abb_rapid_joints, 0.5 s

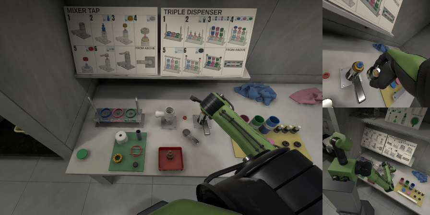R joints -7 41 113 -96 78, 397 -445 170, 0 -8 -100, 34 -94 8, 42, tips 15 19 124, 23 76 125, 7 75 125, -10 44 56. Torso joints 880. Base. Head -25 53. Camera 117 -32 787, 55 -25 -80, -42 -91 0
MoveAbsJ [-6.7,41.0,113.4,-96.4,78.4], vmax, fine, tool0;
g_MoveTo 41.7;
Set_thumb [14.7,18.7,124.2];
Set_index [23.5,75.8,125.2];
Set_middle [6.7,75.2,125.2];
Set_ring [-10.0,43.5,55.5];
Set_torso [879.8];
Set_base [0.0,0.0,0.0];
Set_head [-25.0,53.0];

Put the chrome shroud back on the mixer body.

MoveAbsJ [5.2,34.9,97.2,-89.9,71.0], vmax, fine, tool0;
g_MoveTo 26.6;
Set_thumb [18.4,54.3,112.7];
Set_index [21.7,56.5,120.9];
Set_middle [6.2,57.3,119.7];
Set_ring [-10.0,43.6,55.6];
Set_base [-0.1,0.0,0.0];
